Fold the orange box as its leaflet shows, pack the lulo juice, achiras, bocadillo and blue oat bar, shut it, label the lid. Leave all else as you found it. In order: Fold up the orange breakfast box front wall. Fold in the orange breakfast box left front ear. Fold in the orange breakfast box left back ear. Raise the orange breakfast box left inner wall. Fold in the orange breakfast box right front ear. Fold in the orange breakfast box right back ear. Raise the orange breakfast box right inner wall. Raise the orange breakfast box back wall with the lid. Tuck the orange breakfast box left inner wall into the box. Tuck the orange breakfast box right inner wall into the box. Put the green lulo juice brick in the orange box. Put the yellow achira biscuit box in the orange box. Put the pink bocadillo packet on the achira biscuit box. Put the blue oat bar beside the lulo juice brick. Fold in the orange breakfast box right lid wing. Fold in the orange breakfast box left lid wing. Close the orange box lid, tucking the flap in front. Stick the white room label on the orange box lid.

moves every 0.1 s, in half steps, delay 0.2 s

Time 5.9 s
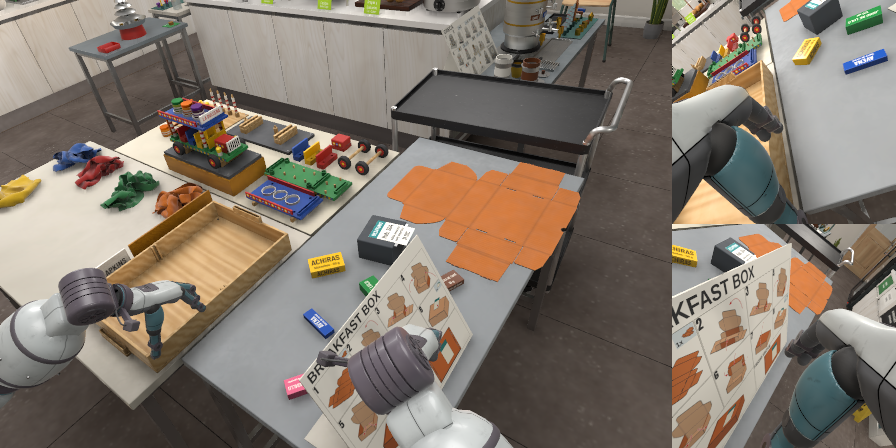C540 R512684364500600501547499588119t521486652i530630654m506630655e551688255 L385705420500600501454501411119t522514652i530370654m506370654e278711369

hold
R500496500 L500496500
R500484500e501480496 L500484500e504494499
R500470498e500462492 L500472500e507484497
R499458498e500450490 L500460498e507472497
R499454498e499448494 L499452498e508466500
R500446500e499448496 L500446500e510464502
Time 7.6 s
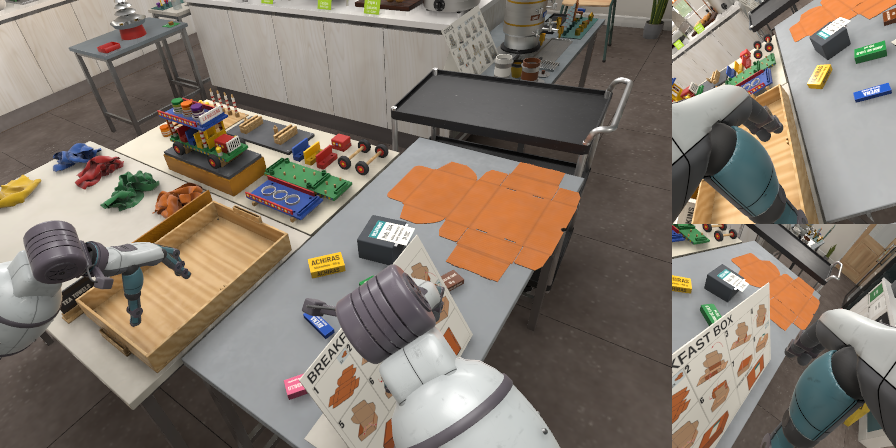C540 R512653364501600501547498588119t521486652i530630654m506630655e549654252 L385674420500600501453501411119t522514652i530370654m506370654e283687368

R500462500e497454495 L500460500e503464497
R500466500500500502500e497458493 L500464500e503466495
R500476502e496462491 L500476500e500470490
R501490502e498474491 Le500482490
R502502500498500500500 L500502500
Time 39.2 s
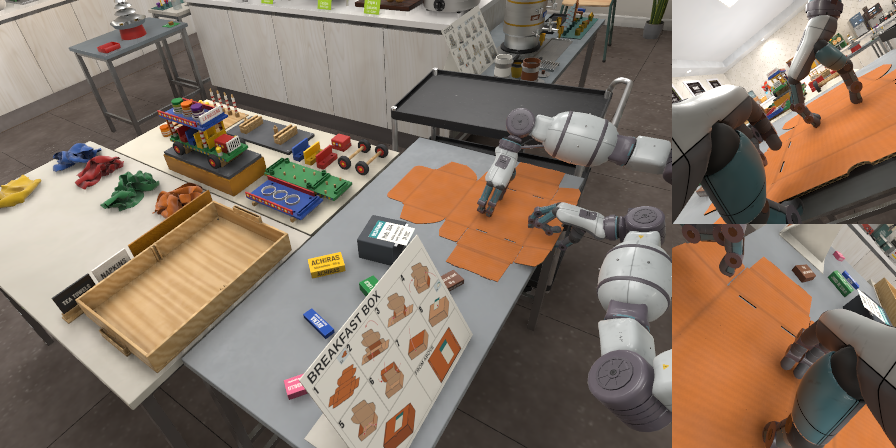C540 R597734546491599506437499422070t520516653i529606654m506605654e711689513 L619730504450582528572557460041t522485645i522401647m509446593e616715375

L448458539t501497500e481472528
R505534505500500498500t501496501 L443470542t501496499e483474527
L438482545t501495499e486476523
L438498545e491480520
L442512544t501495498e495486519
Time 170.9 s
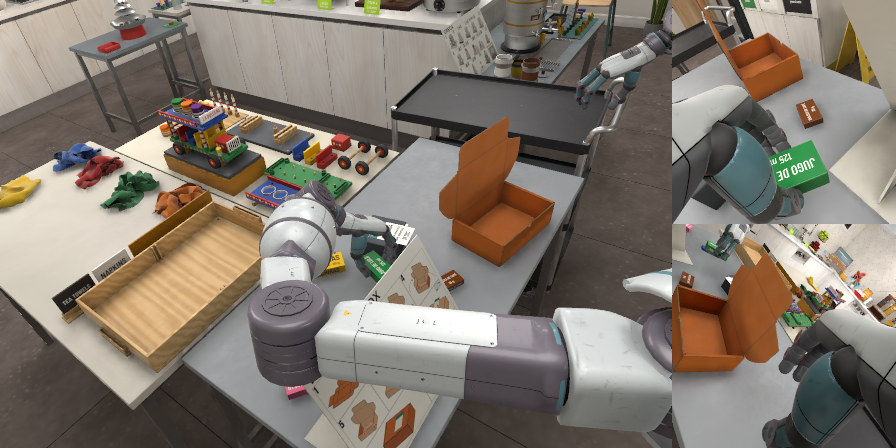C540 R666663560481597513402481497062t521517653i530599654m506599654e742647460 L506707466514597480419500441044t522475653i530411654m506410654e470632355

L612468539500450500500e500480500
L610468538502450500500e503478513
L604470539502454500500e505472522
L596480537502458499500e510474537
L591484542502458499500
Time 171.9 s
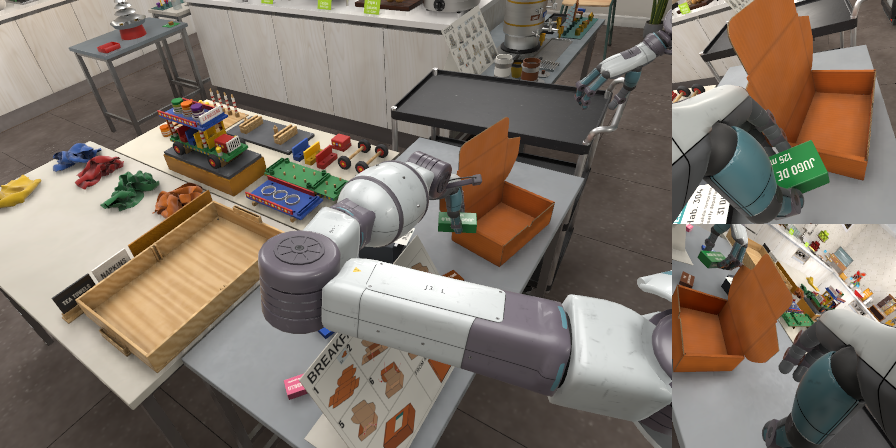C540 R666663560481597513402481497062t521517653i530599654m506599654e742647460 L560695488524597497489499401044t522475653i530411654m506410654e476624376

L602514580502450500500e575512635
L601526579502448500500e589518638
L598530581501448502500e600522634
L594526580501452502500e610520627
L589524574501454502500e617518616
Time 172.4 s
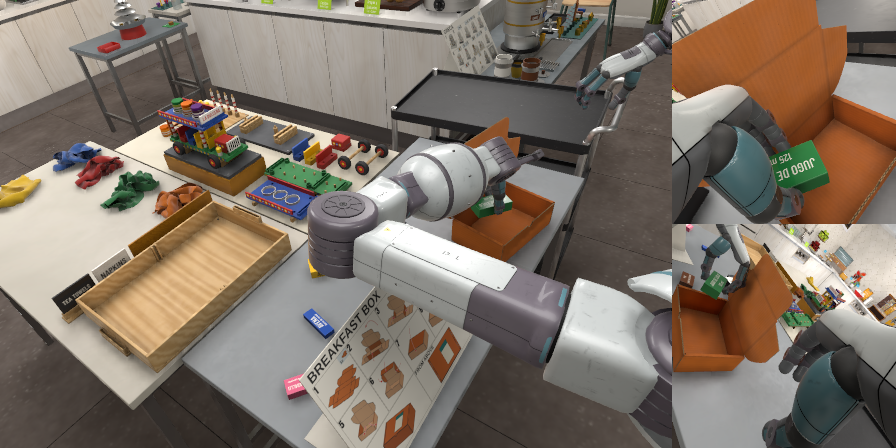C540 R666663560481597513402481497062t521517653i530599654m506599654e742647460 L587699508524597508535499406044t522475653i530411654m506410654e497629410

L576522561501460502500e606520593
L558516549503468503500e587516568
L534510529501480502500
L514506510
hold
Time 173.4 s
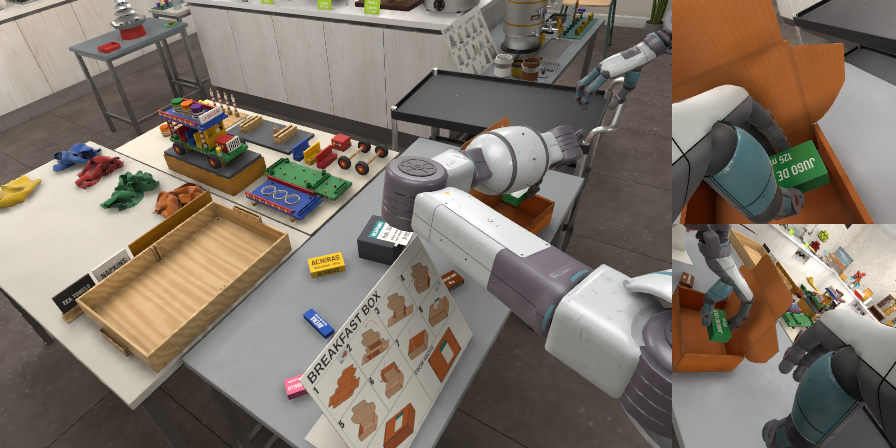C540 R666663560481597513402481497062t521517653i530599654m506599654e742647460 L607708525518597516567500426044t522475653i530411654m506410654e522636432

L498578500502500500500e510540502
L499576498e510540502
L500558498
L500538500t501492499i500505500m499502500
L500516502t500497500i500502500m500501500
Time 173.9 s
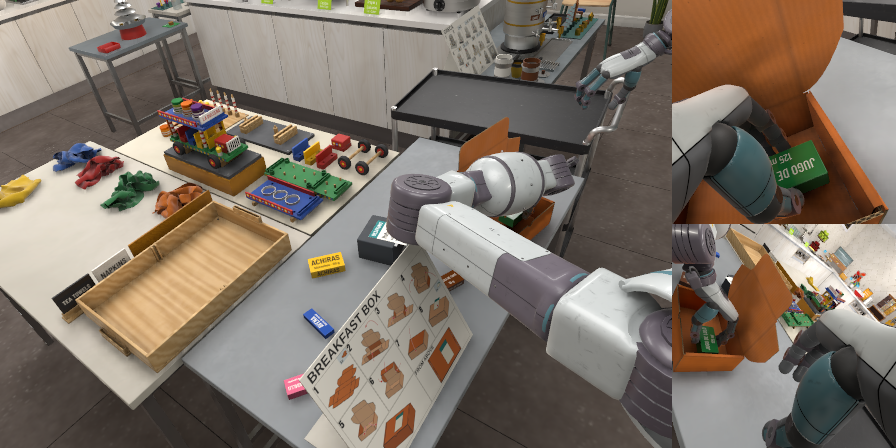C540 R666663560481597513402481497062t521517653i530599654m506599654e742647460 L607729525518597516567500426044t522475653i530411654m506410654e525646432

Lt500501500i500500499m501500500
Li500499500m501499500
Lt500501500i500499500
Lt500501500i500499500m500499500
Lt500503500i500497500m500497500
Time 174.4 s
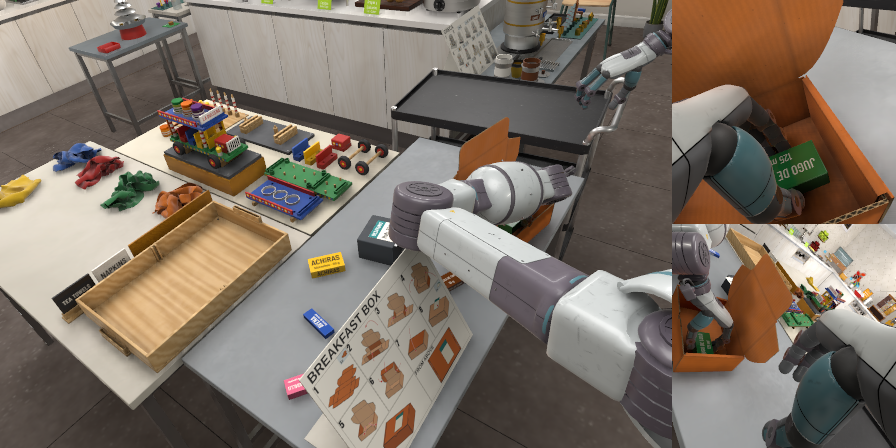C540 R666663560481597513402481497062t521517653i530599654m506599654e742647460 L607732526518597517567500426047t522477653i530409655m506409655e525648432

Lt500506500i500493500m500493500
Li500493500
Lm499496500
hold
hold
hold
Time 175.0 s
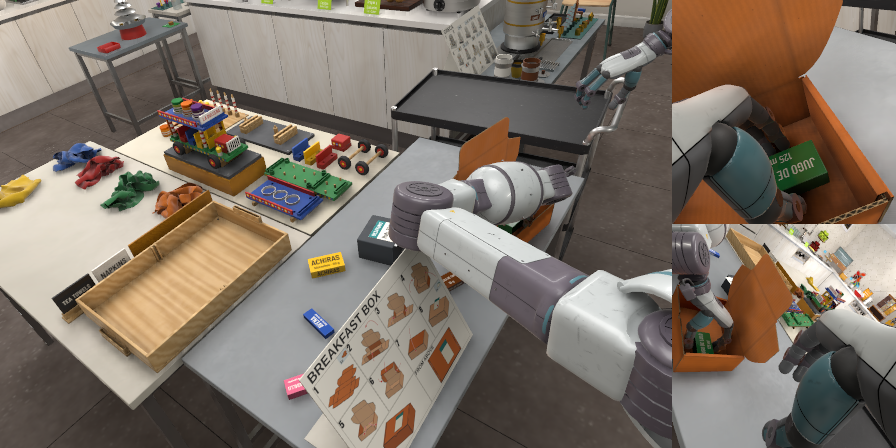C540 R666663560481597513402481497062t521517653i530599654m506599654e742647460 L607732526518597516567500426061t522483653i530402655m506402655e525648432

hold
L500472500i500499500m500499500
L500440500e494466501
L500410500t500501500m500498500e490448500
L497398497i500499500e483442494
L476402480498504500500t499502500i500498500e464444479
L454418458498506500500e440452459
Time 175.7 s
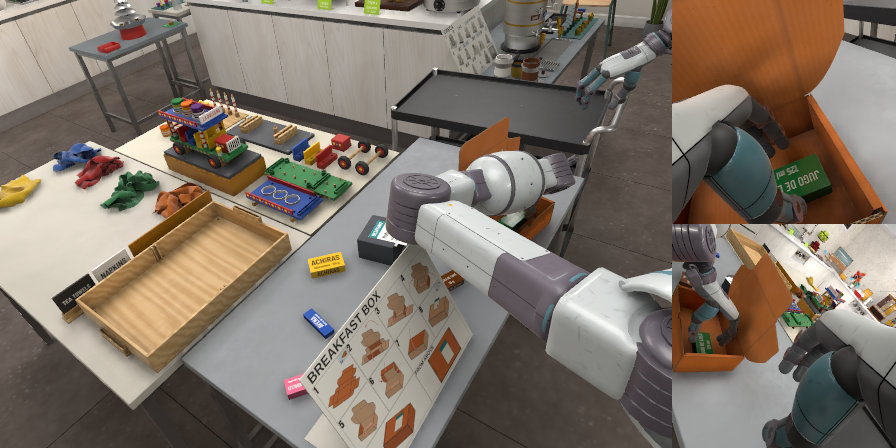C540 R666663560481597513402481497062t521517653i530599654m506599654e742647460 L607718526518597517567501426062t522483654i530401655m505400655e522638432

L427450436498508500500t500502500m500499500e417468435
L408476421500512500500e401482413
L401488415500512500500t500502500i500498500m500498500e398488400
L401492413498512500500e402492391
L401492415498512500500m500498500e410492384
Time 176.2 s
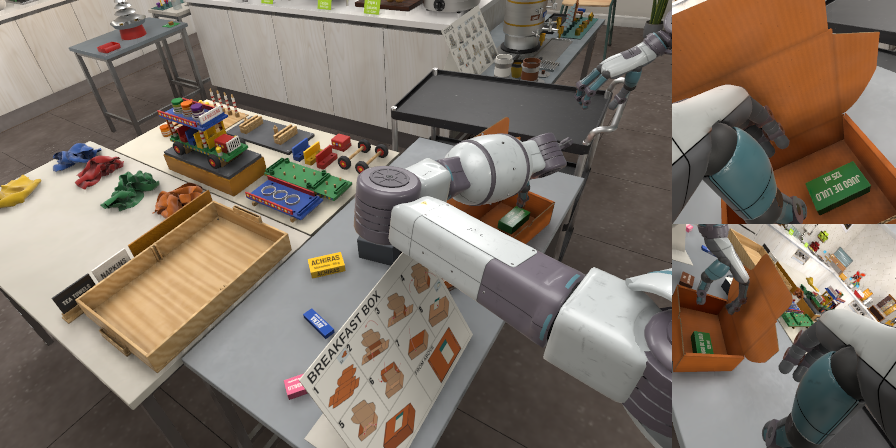C540 R666663560481597513402481497062t521517653i530599654m506599654e742647460 L590702511519597516561501421066t521485654i530399655m505399655e500630413

L398492420498512500500t500501500e413494373
L392494427498512500500t500502500i500499500m500498500e425496371
L386494436498512500500i500498500e433498365
L381500445498512500500m500498500e443500365
L377498457499512498500t500501500i499498500e457502371
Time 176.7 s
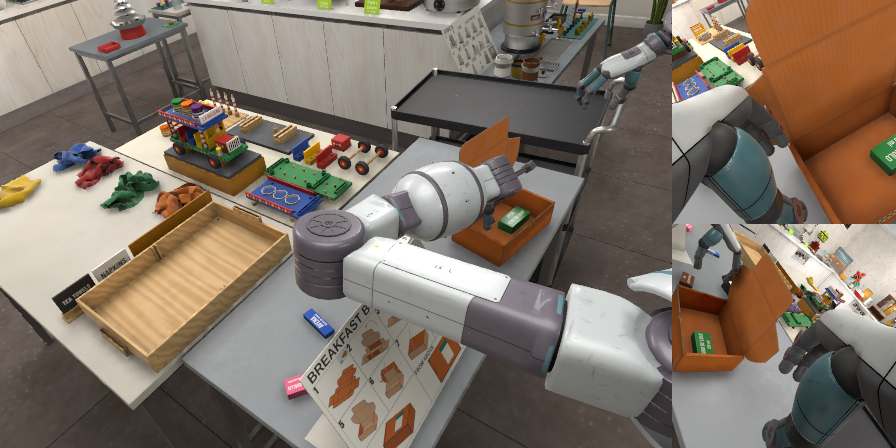C540 R666663560481597513402481497062t521517653i530599654m506599654e742647460 L562700490520597513552501415070t521488654i530397655m505396655e477629379

L374502468498512500500t500502500e466504381
L372504478498512500500i500498500m500498500e477502398
L371506490500512500500e483502414
L371508498500512500500t500502500i500498500e489504432
L372504505500512500500e493500449
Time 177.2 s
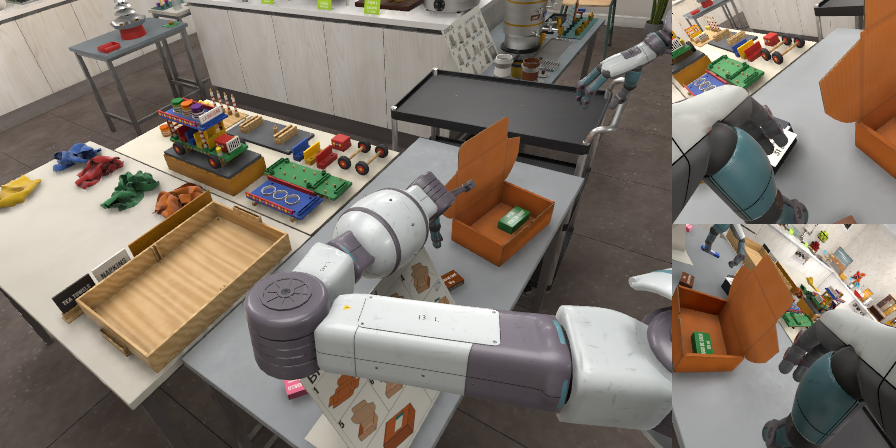C540 R666663560481597513402481497062t521517653i530599654m506599654e742647460 L528700480522597510541500409075t521490654i530394655m505394655e469629350

L371506509500512500500t500502500m500498500
L371510515500512500500i500499500
L371508523500510500500t500502500i500498500
L373510532500510500500
L378512537502512500500m500499500e504500536
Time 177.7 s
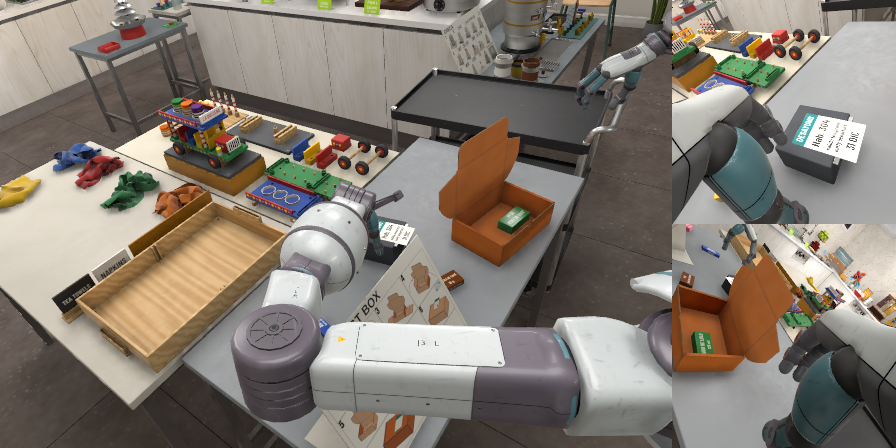C540 R666663560481597513402481497062t521517653i530599654m506599654e742647460 L493702483523597507531500405079t521492654i530392655m505392655e468630342

L384516538501512502500e506504545
L396522533501510502500t500501500i500499500m500498500e507508549
L431538521
L469544511500502502500
L493534503
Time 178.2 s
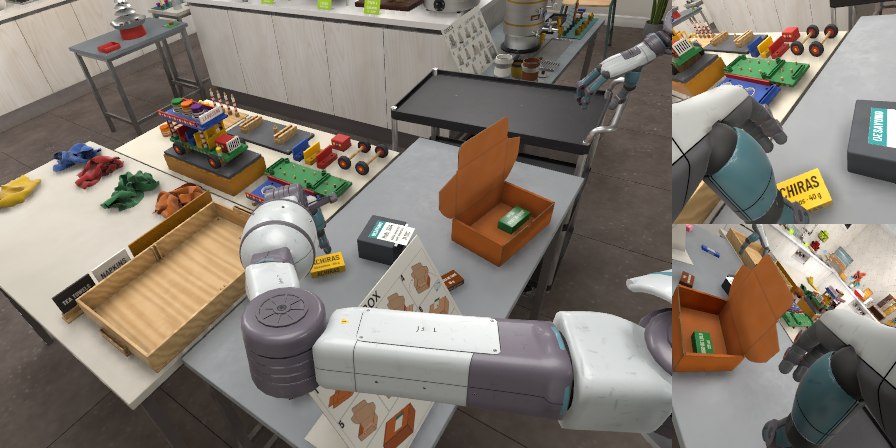C540 R666663560481597513402481497062t521517653i530599654m506599654e742648460 L462707492524597505521500402082t521493654i530391655m505390654e470632354

hold
hold
hold
hold
hold
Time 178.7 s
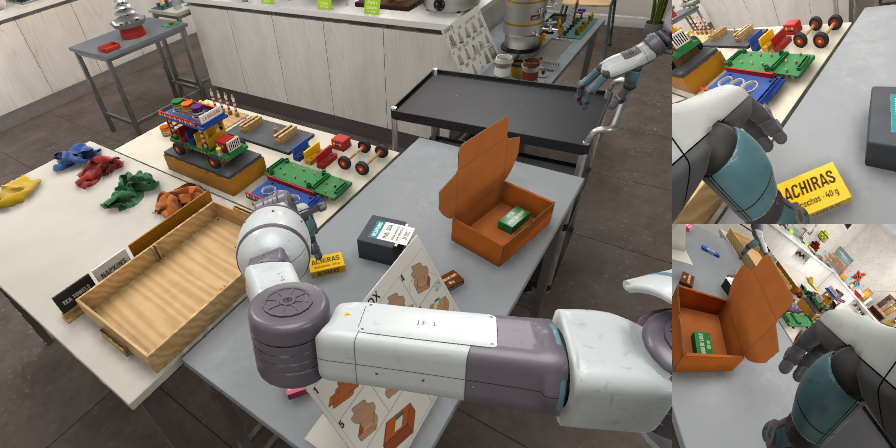C540 R666663560481597513402481497062t521517653i530599654m506599654e742647460 L460712493524597505521500402083t521493654i530390655m505390654e470634356

L500502500
hold
hold
hold
L514528501
L528556503i500502500m500502500
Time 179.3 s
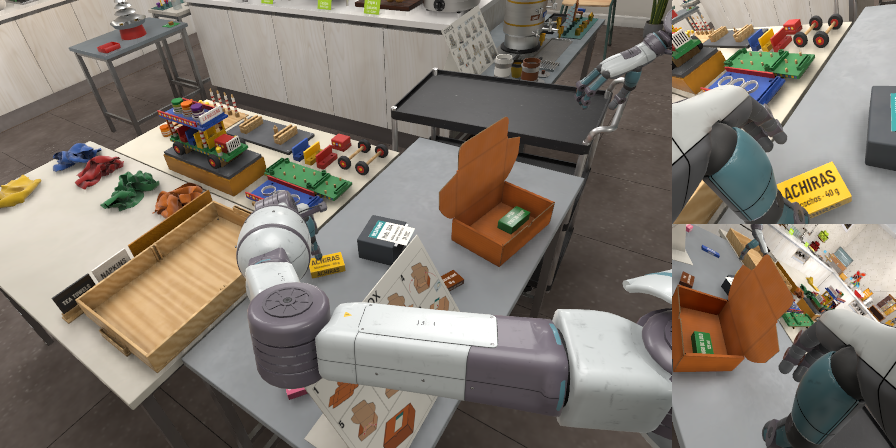C540 R666663560481597513402481497062t521517653i530599654m506599654e742648460 L460712493523597505521500402083t521493654i530390655m505390654e470634356

L528570503i500501500m501501500
L518568502t500496500i500503500m501502500
L508562500t500499500m500503500e505516515
L502552499t500497500i500503500m500504500e505512514
L500530498t500499500m500501500e503508507
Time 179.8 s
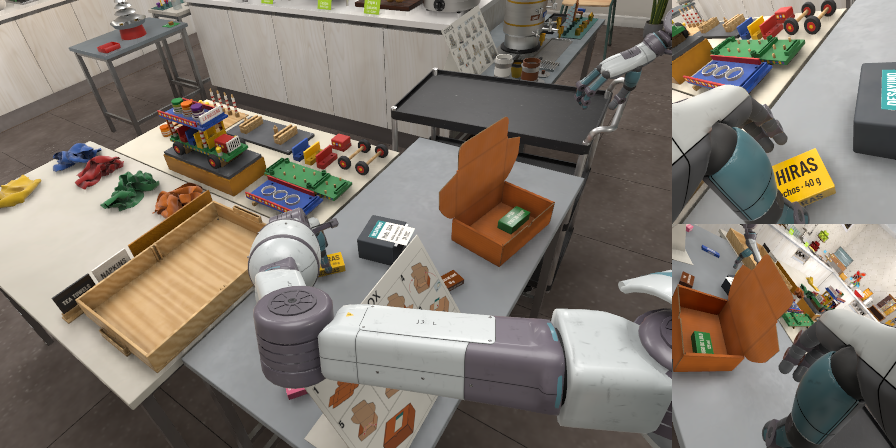C540 R666663560481597513402481497062t521517653i530599654m506599654e742647460 L465729493524597504521499402078t521492654i530393655m506392655e471639359

L500512500t500495500i500504500m500501500e501504502
Lt500499500i500501500m500501500
Li500501500
Lt500496500i500504500m500503500
Lt500500499i500501500m500501500
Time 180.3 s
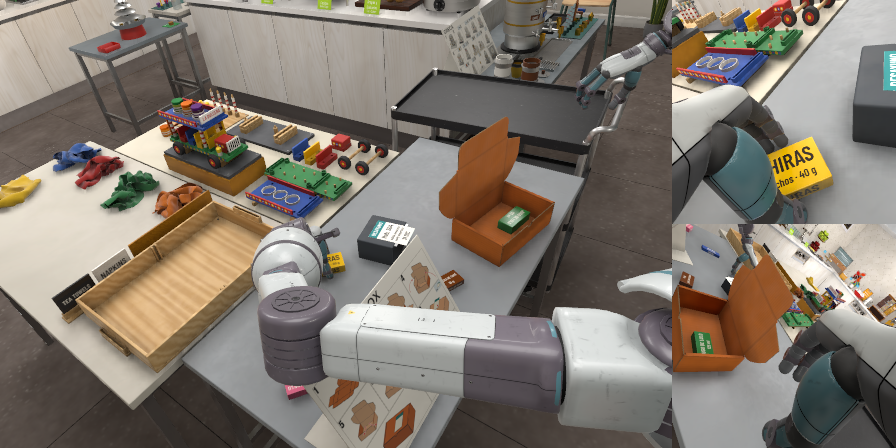C540 R666663560481597513402481497062t521517653i530599654m506599654e742647460 L465733493523597505521500402072t521488654i530397655m506395655e471640360

Lt500497500i500504500m500504500
Lt500496500i500505500m500505500
Lt500495500m500505500
Lt500496500i500505500m500505500
Lt500496500i500505500m500505500
Lt500496500i500505500m500505500
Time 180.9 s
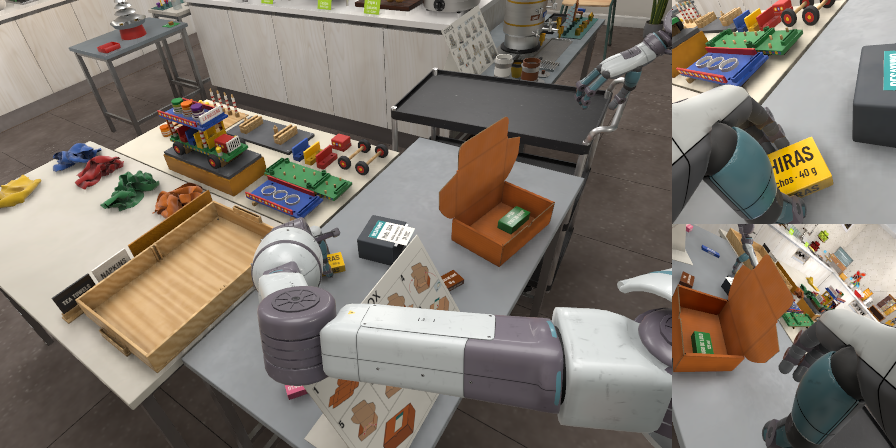C540 R666663560481597513402481497062t521517653i530599654m506599654e742647460 L465733493523597505521500402060t521483653i530404655m506402655e471640360

Lt500501500i501500500m500505500
Li500499500m500505500
Lt500496500i500503500m500500499
Lt500491499i500506499m500500499
Lt500488499i500507499m500501499
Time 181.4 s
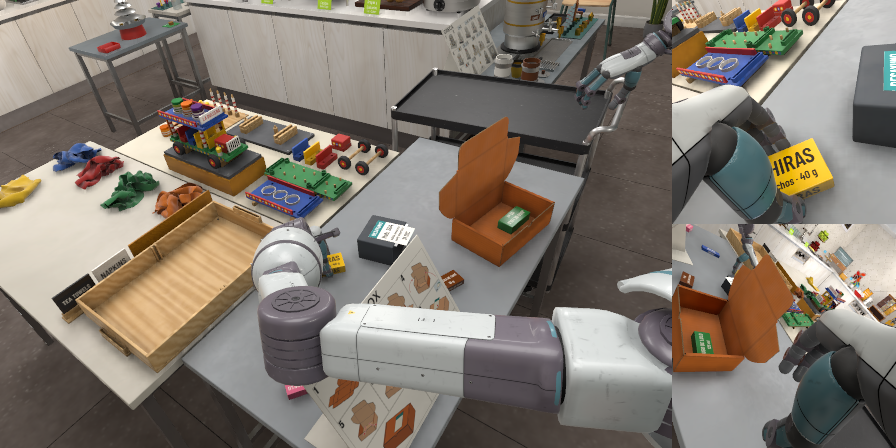C540 R666663560481597513402481497062t521517653i530599654m506599654e742647460 L465733493523597505521500402056t522483653i530406655m506407655e471640360

hold
Lt501490499i500507499m500504500
hold
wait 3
L500470500
L500440500
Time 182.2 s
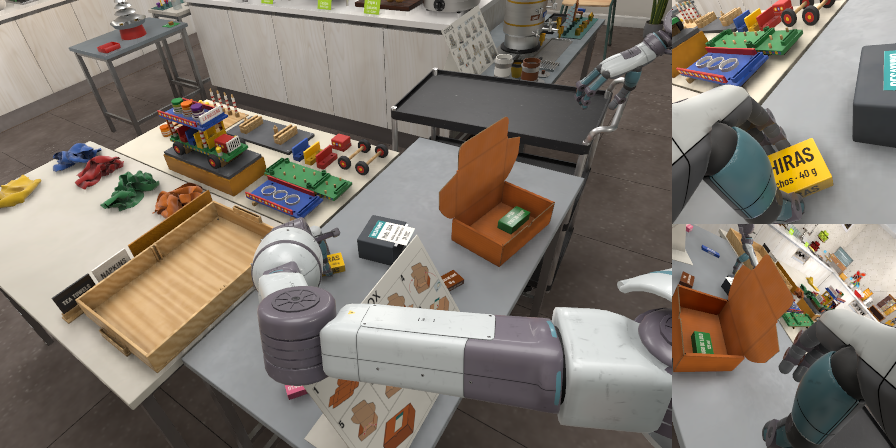C540 R666663560481597513402481497062t521517653i530599654m506599654e742647460 L465733493523597505521500402052t521480653i530408655m506407655e471640360

L500424500
L500432498
L500458500
hold
hold
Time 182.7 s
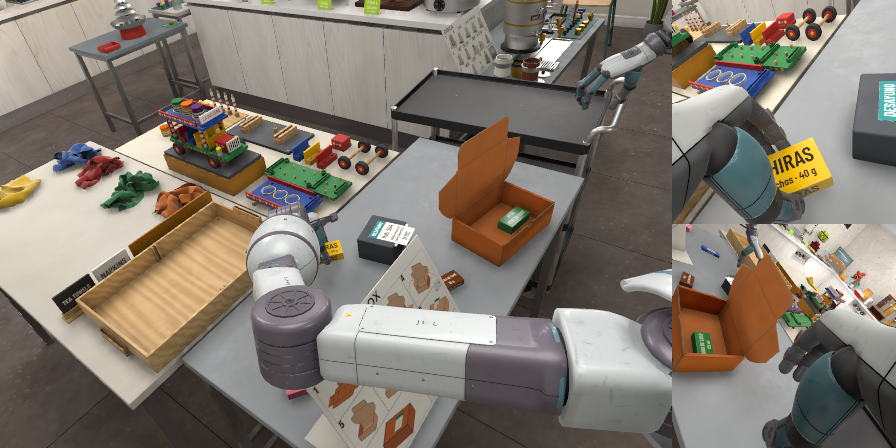C540 R666663560481597513402481497062t521517653i530599654m506599654e742647460 L465718493523597505521500402052t521480653i530408655m506407655e470635356

hold
L504472499e498486491
L515448495e497474487
L551444492500494500500
L592456485500490500500
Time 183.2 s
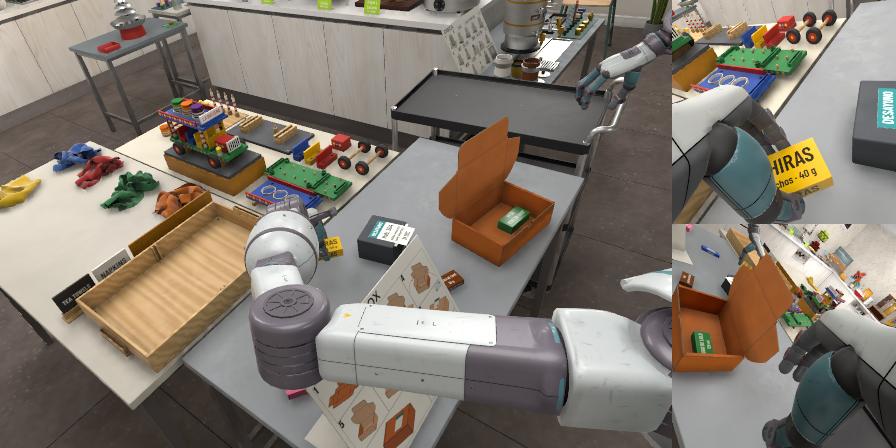C540 R666664560481597513402481497062t521517653i530599654m506599654e742647460 L466714493523597505521500402052t521480653i530408655m506407655e470633355

L618474479500488500500
L624476480500486500500
L628480479500486500500
L628480479500486498500e500492500
L628480479499486498500e501488513
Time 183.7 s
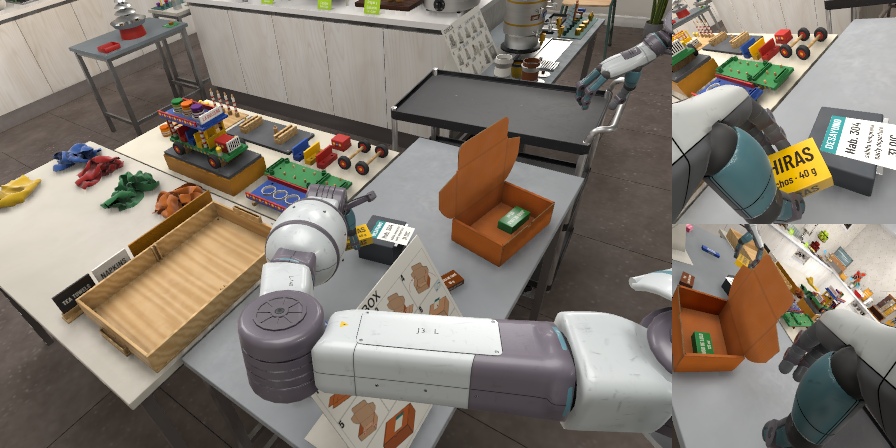C540 R666663560481597513402481497062t521517653i530599654m506599654e742647460 L493704488522597508531501405052t521480653i530408655m506407655e469630348

L629480483498486500500e504492528
L632484490498484500500e506494545
L631488500500484500500e514492571
L631496510498486500500e520492591
L630496524498486500500e528494607
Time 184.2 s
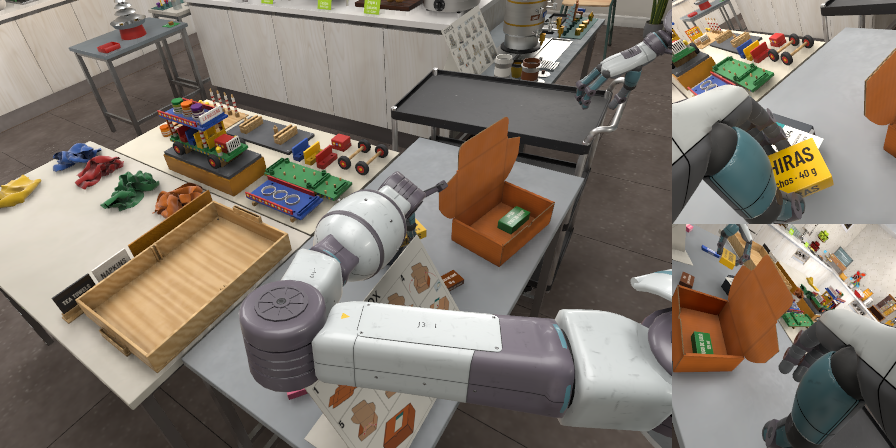C540 R666663560481597513402481497062t521517653i530599654m506599654e742647460 L528699484521597511544501410052t521480653i530408655m506407655e470628357

L625504538498484500500e544496627
L621510551500484500500e556498637
L615520560500486500500e566504637
L612520567500486500500e576508633
L609522571500486500500e585514627
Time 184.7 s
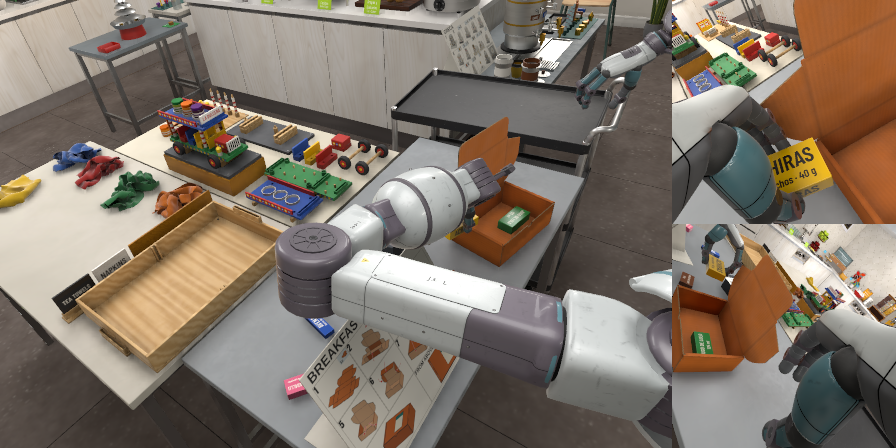C540 R666663560481597513402481497062t521517653i530599654m506599654e742647460 L562700493520597514557500418052t521480653i530408655m506407655e483627391

L600532565500488500500e586520613
L568558543502492500500e566532577
L532584520502496500500e538546540
L507596506e519552517
L498598500e514552510
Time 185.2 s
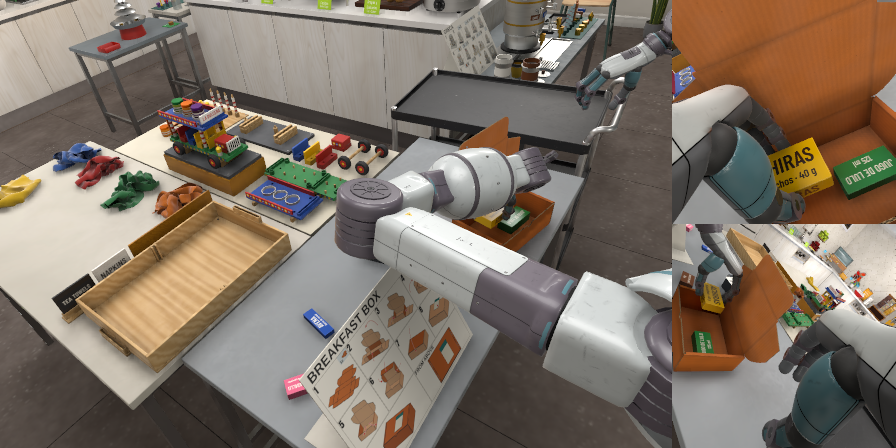C540 R667664560481597513402481497062t521517653i530599654m506599654e742647460 L587712508518597515565500424052t521480653i530408655m506407655e502634416

L497580497
L498554500t501493499i499505499m500503499
L500528498t500498500i500502500m500501500
L500508498t500501500i500499500m500499500
hold
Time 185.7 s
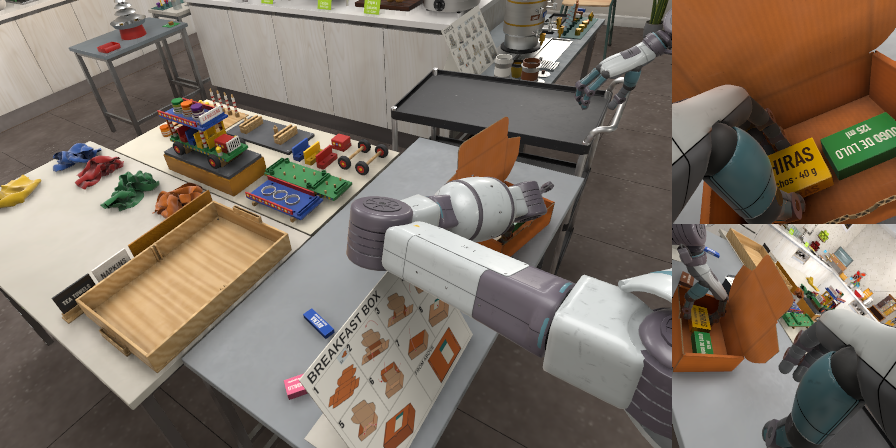C540 R666663560481597513402481497062t521517653i530599654m506599654e742647460 L587732508518597516565500424053t522481653i530408654m506407655e504644417

L498500500i500499500m500499500
Lt500501500i500499500m500499500
Lt500503500i500497500m500497500
Lt500507500i500492500m500492500
L500500500i500491500m500492500
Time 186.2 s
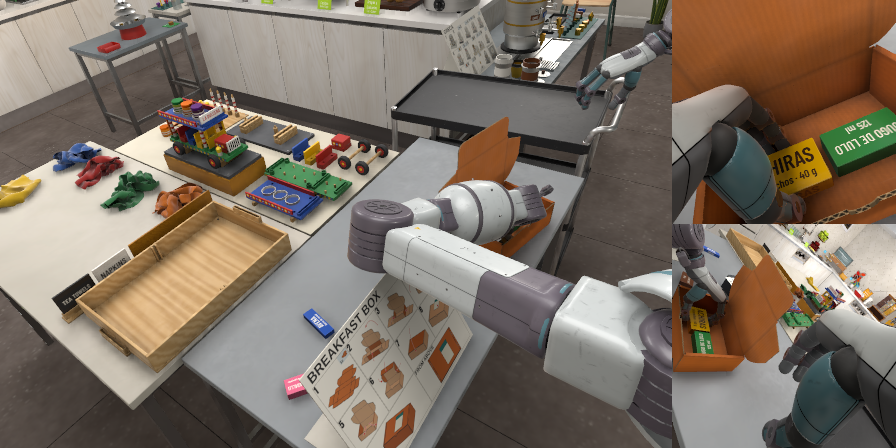C540 R666663560481597513402481497062t521517653i530599654m506599654e742647460 L587732508518597516565500424058t521483653i530405655m506404655e504644417

Lt500503500i500494500
hold
Lt500499500
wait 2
L500472500e500480502
L500438500t500501500i500499500m500499500e494464499
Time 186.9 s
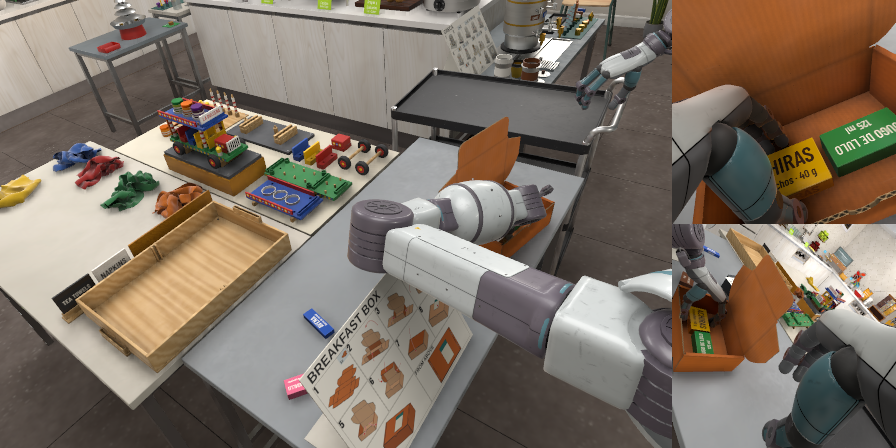C540 R666663560481597513402481497062t521517653i530599654m506599654e742647460 L587732508518597516565500424071t521488653i530396655m506397655e504645417

L500406502e491450496
L497396497i500499500m500498500e484446488
L478394480498510500500m500499500e467444466
L458404461498520500500t500501500i500499500m500499500e440446432
L430426440498530500500e416458394
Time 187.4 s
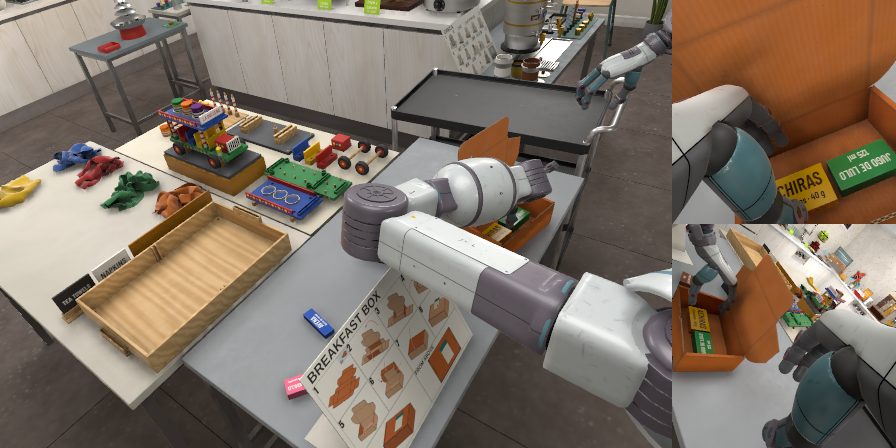C540 R666663560481597513402481497062t521517653i530599654m506599654e742647460 L585709507519597516563500423073t521488653i530396655m506395655e499632413

L411442426499538498500t500502500i500499500m500499500e408470365
L399454423499542498500i500499500e409480345
L394462426499542498500i500499500m500499500e424490342
L389468439499542498500i500499500m500499500e438494346
L383480448499544498500t500501500i500499500m500498500e453502358
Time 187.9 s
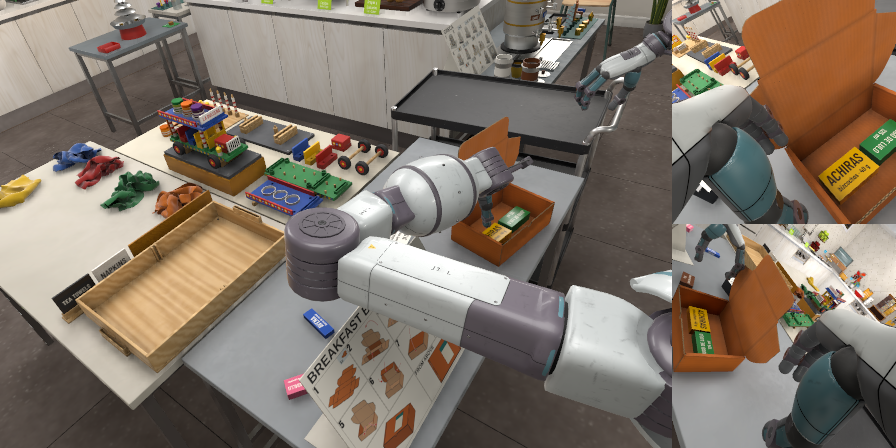C540 R666663560481597514402481497062t521517653i530599654m506599654e742647460 L562693488523597508534500406075t521490653i530394655m506394655e477624378

L380486461499542498500i500499500m500499500e466508375
L379488472499540496500t500501500i500499500m500499500e478508400
L381498474499538498500i500499500e487508425
L382502476499536498500
L386504471499538498500t500501500i500499500m500499500
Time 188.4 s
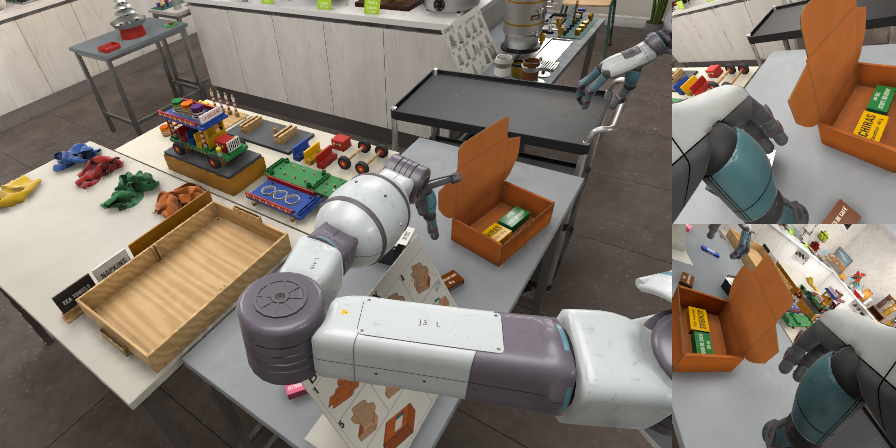C540 R666663560481597513402481497062t521517653i530599654m506599654e742647460 L531689477525597498496499400078t521491653i530393655m506393655e469625348

L386508459500540498500
L390512443500542498500t500502500i500499500m500499500
L393514430498544500500i500499500m500499500
L399518421498544500500i500498500m500499500e499506469
L408520412498542500500i500499500m500499500e500502467
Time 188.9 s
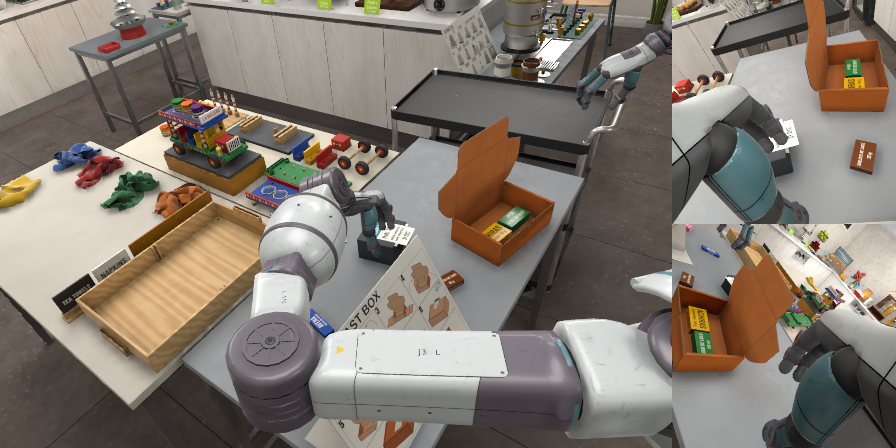C540 R666663560481597513402481497062t521517653i530599654m506599654e742647460 L500691464524597489460500409080t521493653i530392655m506392655e467630336

L414524404498542500500t500501500i500499500m500499500
L419526399498542500500m500499500
L421526397496542499500t500501500i500499500m500498500
L421526397496542501500t500501500m500499500
L421524399496542501500t500502500i500499500m500499500
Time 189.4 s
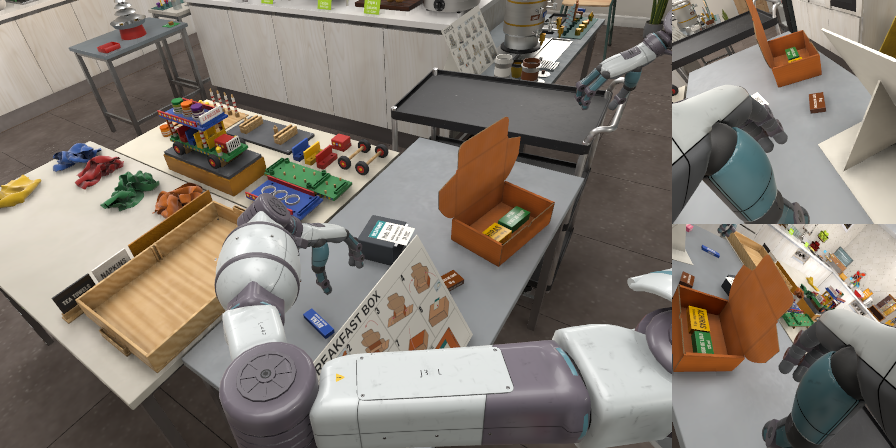C540 R666663560481597513402481497062t521517653i530599654m506599654e742647460 L476697439519597482428501431083t521494653i530390655m506390655e468631326

L421524397496542501500
L425528400496542499500i500499500m500499500
L428532405496540499500
L440538422496532501500i500499500m500499500
L466550453495518503500
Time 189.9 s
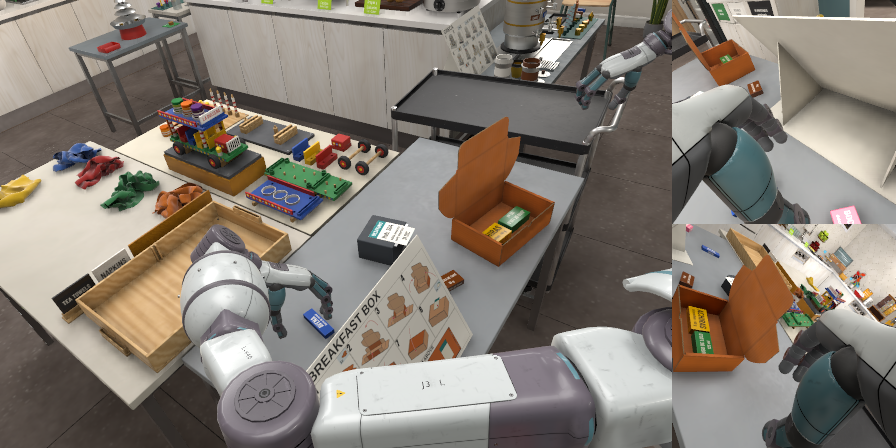C540 R666663560481597513402481497062t521517653i530599654m506599654e742647460 L455704412511597476407502462086t521495653i530389655m506389655e468633321

L486548480495508503500
L497528495
hold
hold
hold
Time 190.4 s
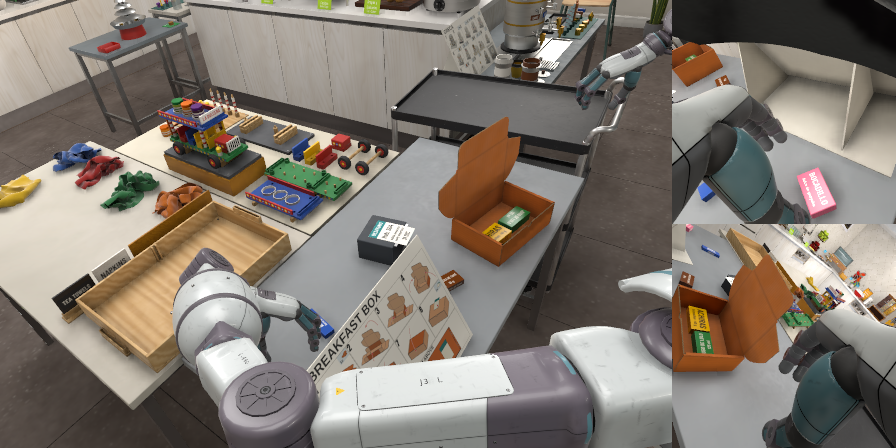C540 R666663560481597513402481497062t521517653i530599654m506599654e742647460 L450713406508596474405500470086t521495653i530389655m506389655e468634322

hold
L504528484
L509556469t500499500i500501500m500501500
L510568465t500498500
L509568471t501494500i499503500m500502500
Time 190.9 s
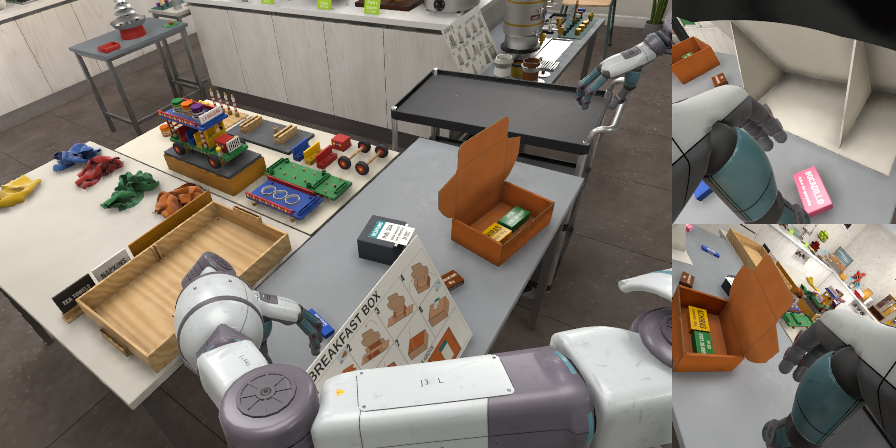C540 R666663560481597513402481497062t521517653i530599654m506599654e742647460 L451718402508596473405500470086t521495653i530389655m506389655e468634320

L504564482t500498500i500502500m500503500
L501552496i500501500m500501500
L500530502t500496500i500503500m500502500
Lt500499500i500502500m500502500
Lt500497500
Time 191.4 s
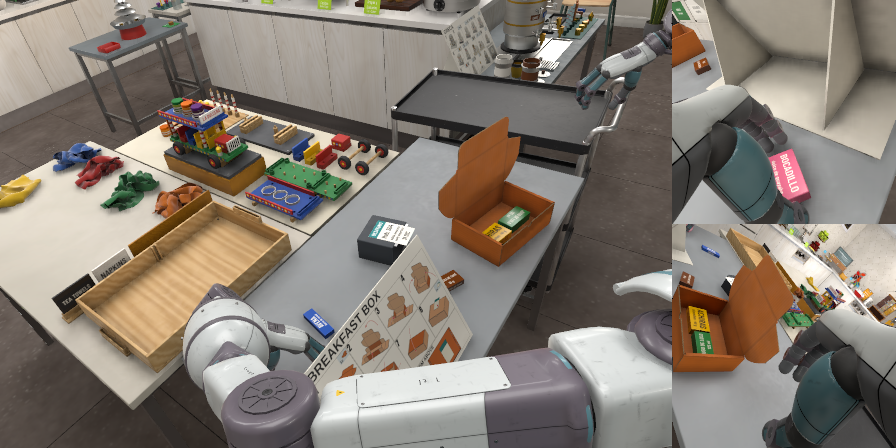C540 R666663560481597513402481497062t521517653i530599654m506599654e742647460 L452733398508596473405500470079t521491653i530392655m506391655e468636321

Lt500500499
Lt500496500i500504500m500504500
Lt500495500m500505500
Lt500495500i500504500m500505500
Lt500496500i500504500m500505500
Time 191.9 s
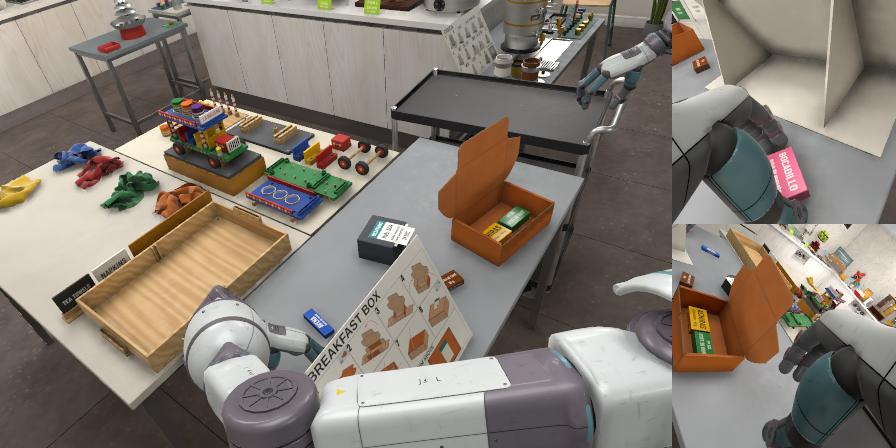C540 R666663560481597513402481497062t521517653i530599654m506599654e742647460 L452733398508596474405500470070t522487653i530396655m506396655e468636321

Lt500496500i500505500m500505500
Lt500496500i500505500m500505500
Lt500496500i500505500m500505500
Lt500501500i500501500m500501500
Lt500497500i500501500
Lt500493499i500503499m500501499
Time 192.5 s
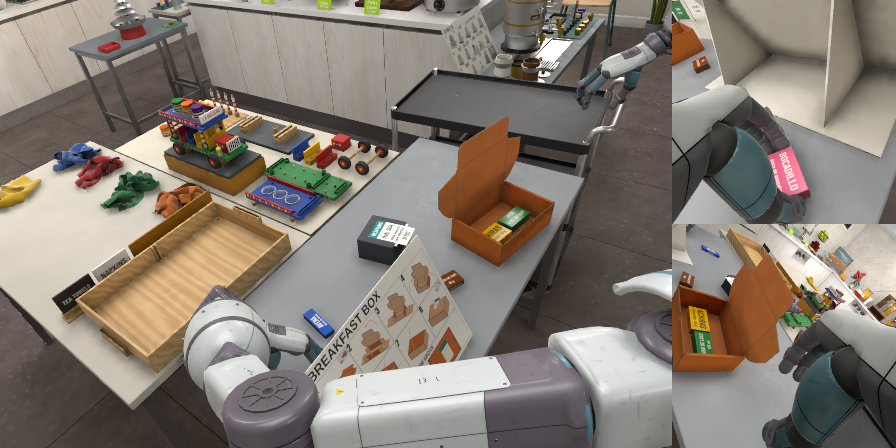C540 R666663560481597513402481497062t521517653i530599654m506599654e742647460 L452733398508596474405500470060t522483653i530402655m506403655e468636321

Lt500490499i500505499m500503499
hold
Lt500491499i500507499m500505499
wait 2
Li500506500
hold
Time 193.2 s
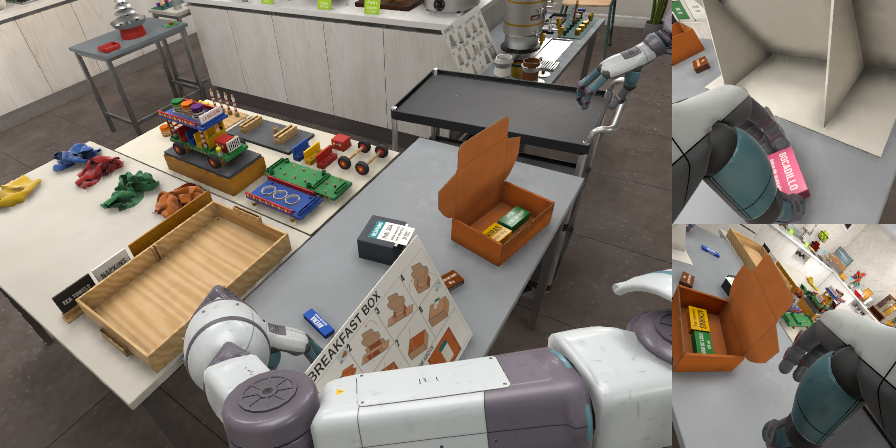C540 R666663560481597513402481497062t521517653i530599654m506599654e742647460 L452733398508596474405500470057t521481653i530404654m506403654e468636321

hold
L500470500
L500440500
L502426500
L502432500
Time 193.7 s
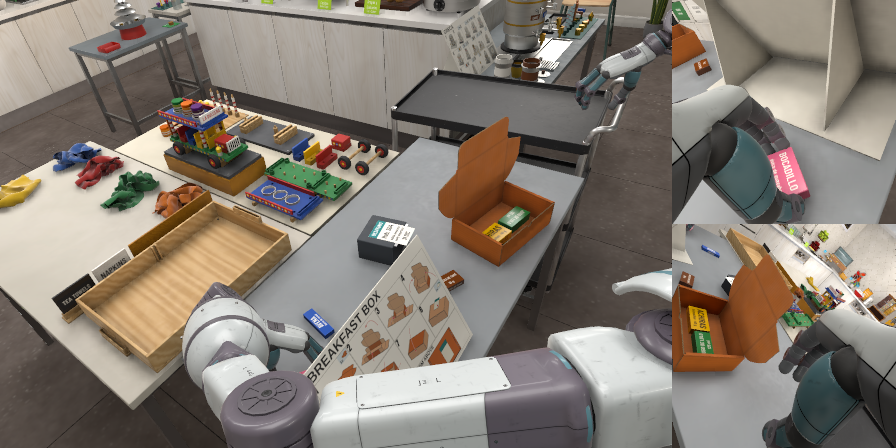C540 R666663560481597513402481497062t521517653i530599654m506599654e742647460 L452727398508596474404500470057t521481653i530404655m506403654e468635319

L500458500
hold
hold
hold
L501474502
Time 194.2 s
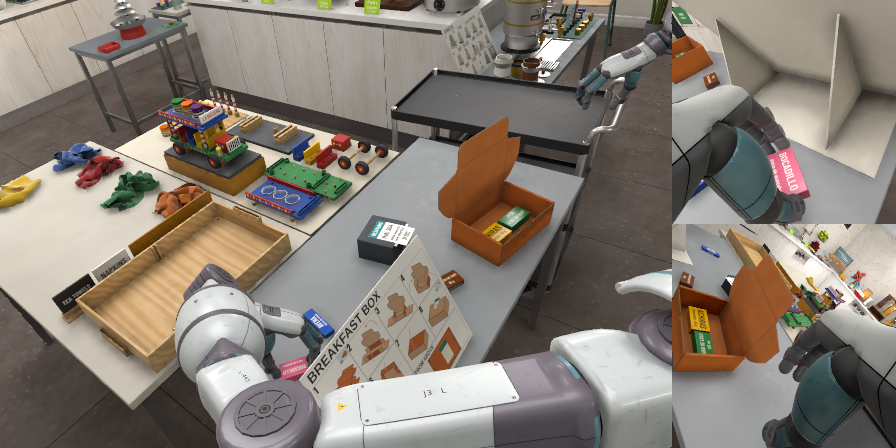C540 R666663560481597513402481497062t521517653i530599654m506599654e742647460 L452717398508596474405500470057t521481653i530404655m506403654e468633316

L508448510500498500500
L528444539500492500500
L549456571500488500500
L560464594500484500500
L566470602500482500500t501490499
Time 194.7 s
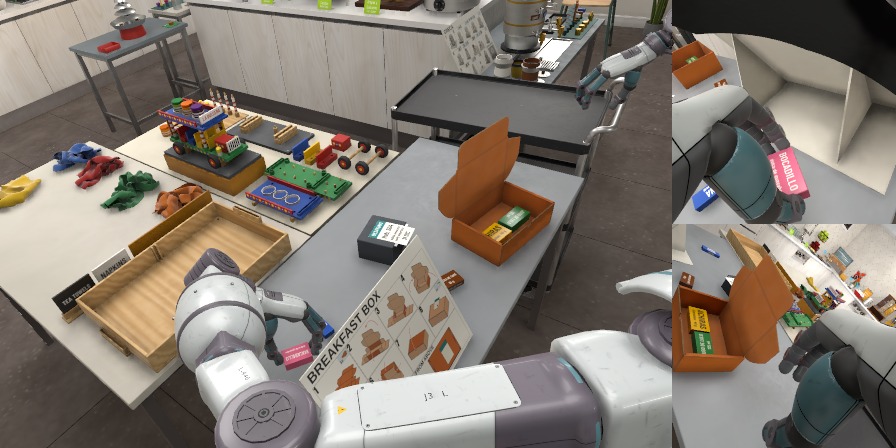C540 R666663560481597513402481497062t521517653i530599654m506599654e742647460 L458707406509596474406500465057t521481653i530404655m506403654e468633317

L568474604500480500500
L570474603500480498500
L568474602502480499500e497498555
L570474603502480500500e499494555
L570474603502478500500e501496558
